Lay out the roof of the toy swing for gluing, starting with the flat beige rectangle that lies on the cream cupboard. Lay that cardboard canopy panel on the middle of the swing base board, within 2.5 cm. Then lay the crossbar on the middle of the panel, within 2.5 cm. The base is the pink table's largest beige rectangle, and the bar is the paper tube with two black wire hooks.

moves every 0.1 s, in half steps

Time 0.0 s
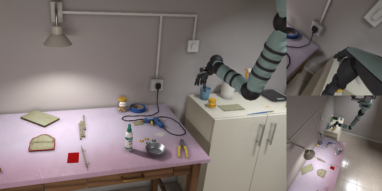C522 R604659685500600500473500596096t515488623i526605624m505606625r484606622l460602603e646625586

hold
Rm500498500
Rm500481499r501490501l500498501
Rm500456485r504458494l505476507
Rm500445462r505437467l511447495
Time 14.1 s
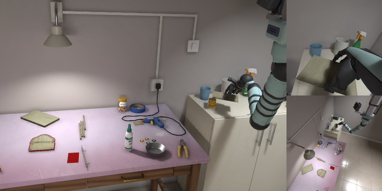C522 R648672688465590525534487593047t516504624i524587625m505545562r488543555l472540551e660661574

B489539497
B488543497
B487546497
B487548497
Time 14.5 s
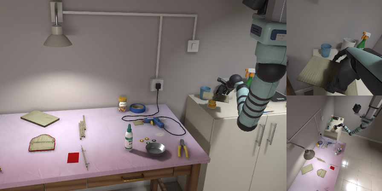C522 R630672683465590525535487593047t515504624i524587625m505545562r488543555l472540551e642661569

B486550497
B485553496
B485556496
B485558496
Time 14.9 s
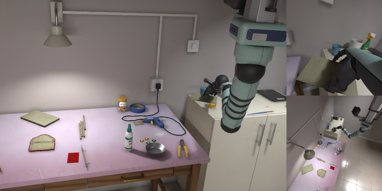C522 R611672677466590526536487592047t515504624i524587625m505545562r488543555l472540551e619661563

Rt503511500 B484560496
B483562495
B482564495
B482566495
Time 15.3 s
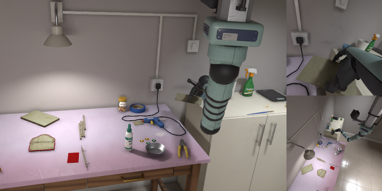C522 R582672669466590526537487592047t516504624i524587625m505545562r488543555l472540551e592661556

B482567495
B482568495
B481569495
B481570495
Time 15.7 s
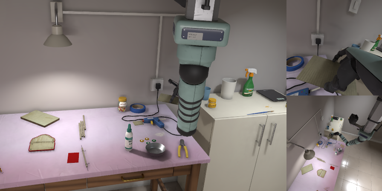C522 R554672662466590527539487591047t516504624i524587625m505545562r488543555l472540551e562661549

Rt500512500 B481571495
B480572495
B480573495
B480573495
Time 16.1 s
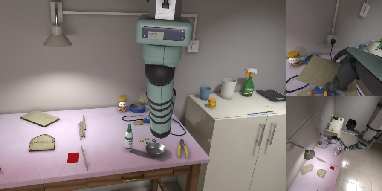C522 R524672655467590527540487591047t515504624i524587625m505545562r488543555l472540551e530661542

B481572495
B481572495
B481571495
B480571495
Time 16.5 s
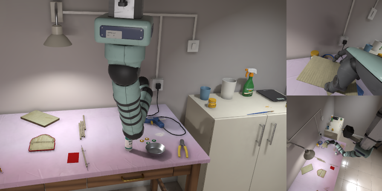C522 R498672650467590528541487590047t515504624i524587625m505545562r488543555l472540551e499661535

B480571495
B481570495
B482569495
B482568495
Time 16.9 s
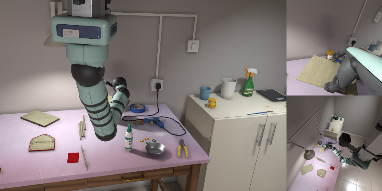C522 R465672643468590528543487589047t515504624i524587625m505545562r488543555l472540551e467661529

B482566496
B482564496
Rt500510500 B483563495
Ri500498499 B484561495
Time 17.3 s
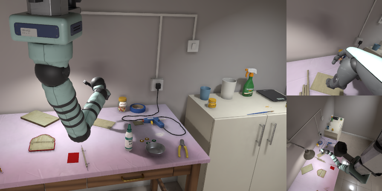C522 R438672638468590529544487589030t516516625i523577624m505545562r488543555l472540551e439661524

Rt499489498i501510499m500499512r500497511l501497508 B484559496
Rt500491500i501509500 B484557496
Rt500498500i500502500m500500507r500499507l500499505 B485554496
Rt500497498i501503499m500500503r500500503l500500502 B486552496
